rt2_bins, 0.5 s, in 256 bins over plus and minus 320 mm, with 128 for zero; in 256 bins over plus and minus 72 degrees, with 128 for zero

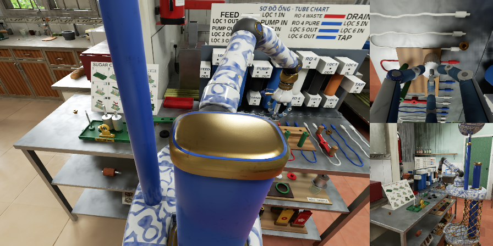R 486 -340 117, 0 0 -100, 87 -49 0, 29, tips 0 -23 146, 19 11 146, -20 11 147. Base. Camera -346 33 649, 80 8 -59, 10 -99 0

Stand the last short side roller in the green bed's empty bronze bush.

0 128 128 128 128 128 128 219 128 130 128 126 127 128 130 127 128 128 128 128
